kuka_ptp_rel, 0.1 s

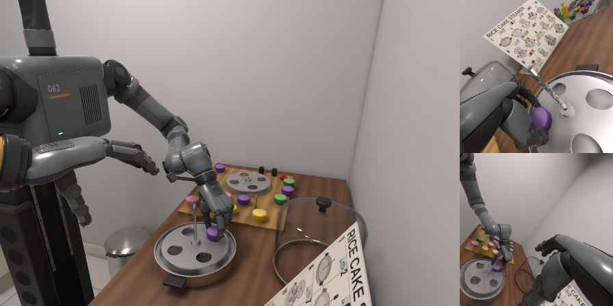R joints -7 46 35 130 109 -80 -34, 435 -290 332, 25 44 -86, 44 75 50, 96, tips 17 -13 122, 29 106 123, 6 107 125, -18 107 121. L joints 31 36 -59 110 22 -61 38, 519 -5 66, 1 0 -100, -82 57 -1, 27, tips 17 -16 123, 26 -74 125, 6 -45 64, -14 -42 57. Torso joints 762. Base. Camera 705 -627 544, -22 91 -35, 97 24 1

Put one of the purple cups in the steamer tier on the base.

L: PTP_REL {A1 0.12, A2 0.05, A3 0.12, A4 0.14, A5 0.19, A6 -0.18, A7 -0.04}
L: GRIP(12.1)
